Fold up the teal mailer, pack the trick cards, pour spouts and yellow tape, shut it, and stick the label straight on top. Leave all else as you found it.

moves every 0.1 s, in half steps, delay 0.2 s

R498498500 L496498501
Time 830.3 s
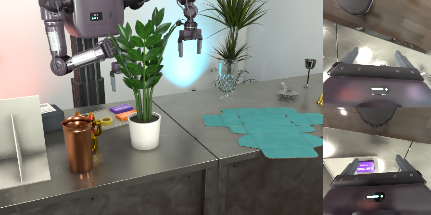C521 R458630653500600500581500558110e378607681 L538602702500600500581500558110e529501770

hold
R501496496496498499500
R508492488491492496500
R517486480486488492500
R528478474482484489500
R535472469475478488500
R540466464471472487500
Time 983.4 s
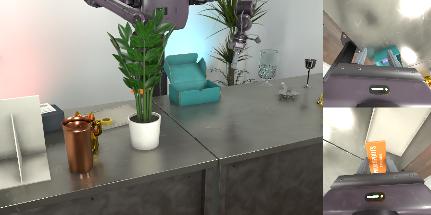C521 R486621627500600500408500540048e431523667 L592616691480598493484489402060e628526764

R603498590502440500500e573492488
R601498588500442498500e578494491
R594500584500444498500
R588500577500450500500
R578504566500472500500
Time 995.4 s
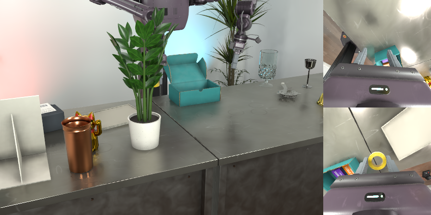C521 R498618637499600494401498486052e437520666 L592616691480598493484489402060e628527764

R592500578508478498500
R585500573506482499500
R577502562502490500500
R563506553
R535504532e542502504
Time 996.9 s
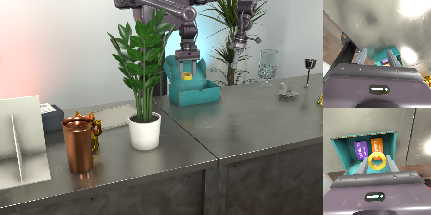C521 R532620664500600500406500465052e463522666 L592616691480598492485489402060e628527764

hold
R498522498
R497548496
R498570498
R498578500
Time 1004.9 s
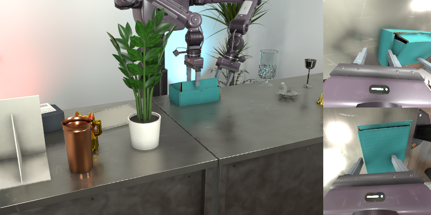C521 R539628660500600500465500594088e476518670 L575634679469594489411467468060e622533748

R499518496
R499516496498500500500
R498510498
R498506498
L498510502
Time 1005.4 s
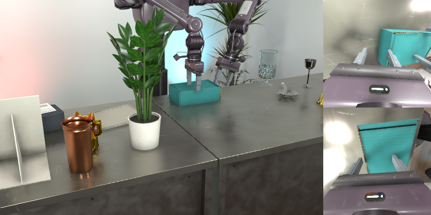C521 R539632659500600501465499594088e478520670 L575634679469594488411467468060e622533747

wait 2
R497474496e496480503 L498470502500498490492
R493442495e484458503 L498430502497498482482
R467432488e459452498 L489398504489496474500
R435444482e440460493 L474390515485496466500
R409462471e420476489 L446402529483496463500
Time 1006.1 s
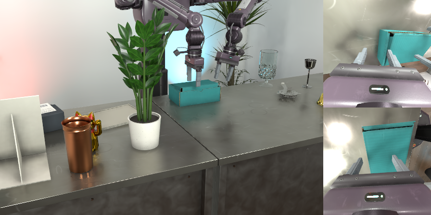C521 R537623657500600500465500594088e473513670 L575622679480597484409476467059e623526750

R395478461500500500481e408498487 L421424536483496463500
R385492455e396518488 L415448537488496470500
R383498451498502500460e397520495 L425466533492498481500e436450433
R379500452491512506461e403520503 L455482521496498491500e454462460
R375498455482524512464 L486494513
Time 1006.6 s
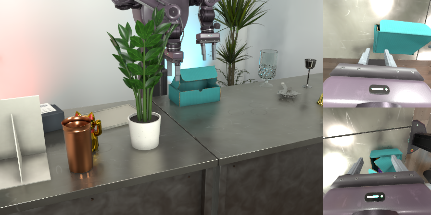C521 R508617646500600499466501594070e445512667 L557603687509595471406498466042e612511737

R374498457472534516500
R371496456467542517500
R365498457465546517500e450502518
R361500458465546519500e457498519
R362498462465544519500e464506515
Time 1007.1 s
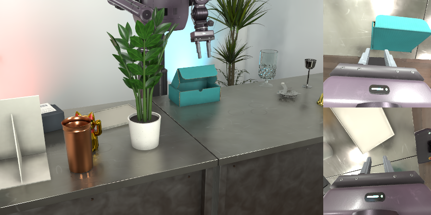C521 R472617633483596476497523597034e423514672 L555602688510595471406500465042e610509736

R363496465465544519500
R366496471465544519500e464528513
R367496475465542519500
R369494476467542519500
R375494477469540516500
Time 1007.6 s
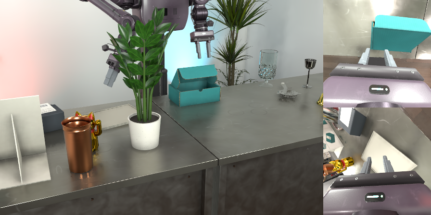C521 R434617623455580460528555579034e411519677 L555602688510595471406500465042e610509736

R382496478469538516500e487528505
R388496481470536516500e492530502
R397496481472534514500e494532501
R405496484474530513500e500528498
R416494486478526512500e501530494
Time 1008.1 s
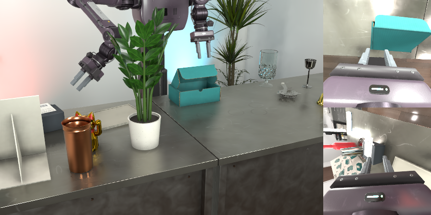C521 R401616616431561461542578547034e406526679 L555602688510595471406500465042e610509736

R431494489482522510500e503526493
R458496496489514506500e505518495
Re509504494
hold
hold
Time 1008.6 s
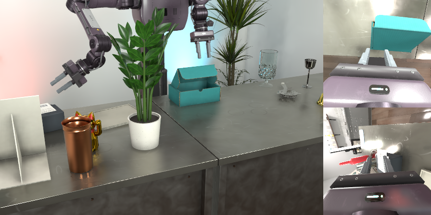C521 R386616613420550466542586529034e406531679 L555602688511595471406500465042e610509736

hold
hold
R501498504
R503498506
L503500504
hold
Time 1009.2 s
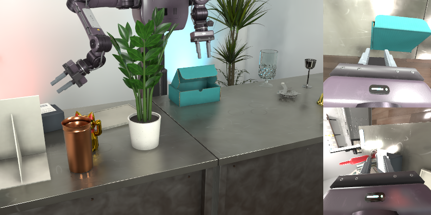C521 R386616613420550466542586529034e406531679 L555602688511595471406500465042e610509736

hold
hold
L492496481503472506540e471482479
L484494458507440513540e452480460
L481494445507422515540e443480456
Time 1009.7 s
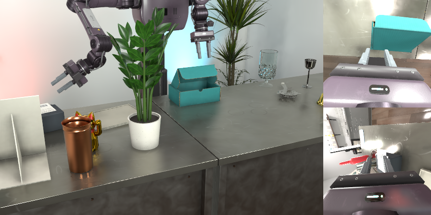C521 R387616613420550466542586529034e406531679 L555602688511595472407499462042e608507734

L483496442508410519540e439482459
L487496445508404519540e450494465
L495496452508402521540e465516468
L497500462508402521534e473516475
L498502470508408519500e480518479
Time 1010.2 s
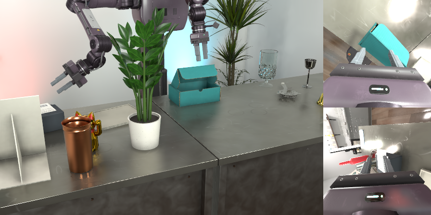C521 R386616613421550466542586529034e406531679 L550601672511599489465494407083e594505724

L493500477507426515500e489522484
L489504486504448511500
L493520495501472506500
L498540500
L501552504
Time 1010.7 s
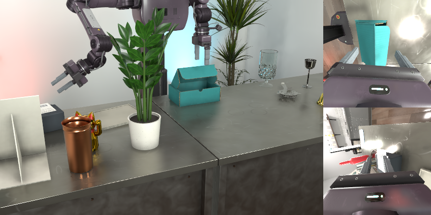C521 R387616613421550466542586529034e406531679 L548603664500600500534500406110e592511720

L503558504
L503556504
L500546502
L500532502
L502520500
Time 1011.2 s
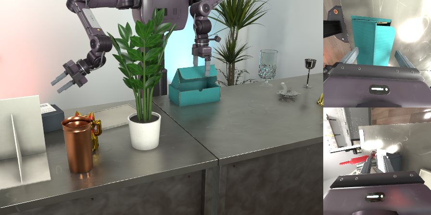C521 R387616613420550466542586529034e406531679 L548617664500600500535500406110e592519718

L504512497
L504508497500500500485
L502506502
L500506510500500500464
L496506519
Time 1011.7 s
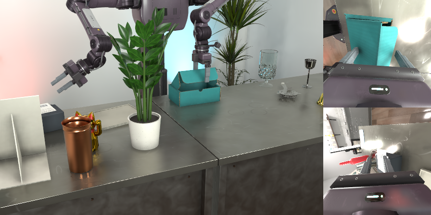C521 R387616613420550466542586529034e406531679 L548622663500600500535500406110e591521717

L494504520498500500461
L496504513
L501504506
L502506502
L502506502
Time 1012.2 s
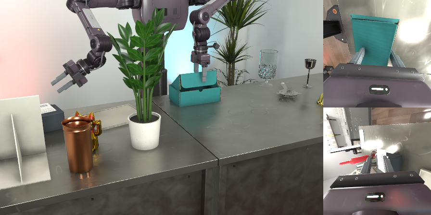C521 R387616613420550466542586529034e406531679 L547623666500600500535500406070e592522717

hold
hold
hold
L504508499500502500505
L507514493500502500513
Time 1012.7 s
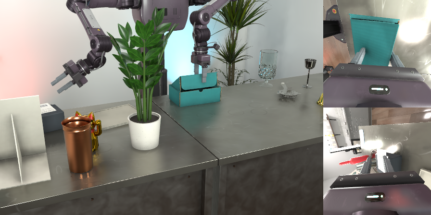C521 R387616613420550466542586529034e406531679 L547624666500600500535500406070e592522717

L508514488
L508512488498500498522
L508514488
L506516489
L505516493
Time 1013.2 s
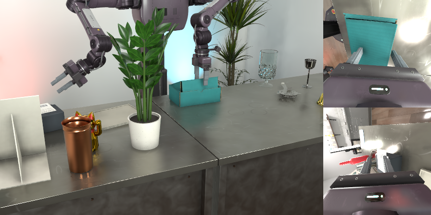C521 R387616613420550466542586529034e406531679 L549627663500600500534500406093e590525716

L502516498
L502516500
L500514500
L500514502
L500514502
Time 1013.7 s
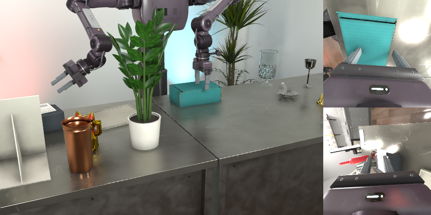C521 R387616613420550466542586529034e406531679 L549631661500600500534500406093e588528715

hold
hold
hold
hold
L500506502496500499500
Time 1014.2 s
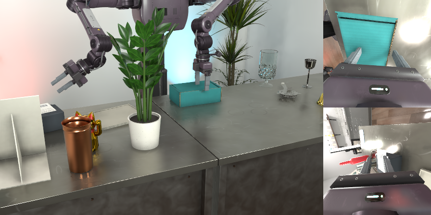C521 R387616613420550466542586529034e406531679 L549632661499600501534502406093e588528714

L500498502
L500488502
L500480502
L501484504
L501492504
